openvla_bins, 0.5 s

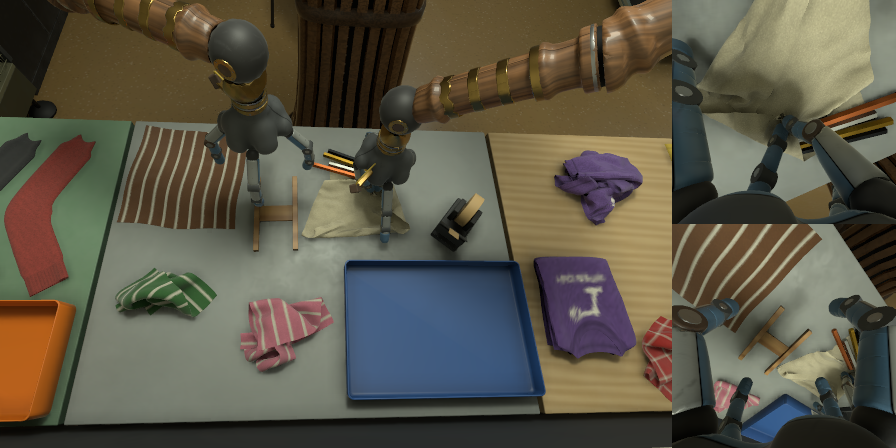R -155 -135 765, -7 38 92, 100 6 5, 165, tips 0 -92 179, 92 0 179, 0 92 179, -93 0 179. L 99 -94 887, -6 37 93, -99 6 -9, 0, tips 0 11 182, 140 0 162, -1 -5 182, -140 0 163. Base. Camera 800, 7 -37 -93

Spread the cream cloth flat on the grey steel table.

128 128 128 128 128 128 215 128 128 128 128 128 128 128 128 128 128 128 128 133 123 122 128 128 128 0 128 128 129 117 128 135 128 128 128 136 128 134 128 128 128
